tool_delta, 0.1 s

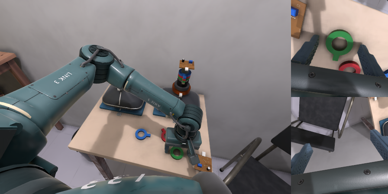R 435 65 133, 0 100 0, -92 0 39, 110. L 125 515 231, -1 100 -1, -99 0 14, 74. Base. Head 23 44. Camera 538, 0 69 72, 100 0 0

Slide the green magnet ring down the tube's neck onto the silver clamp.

R500500500 L500500509501499500500
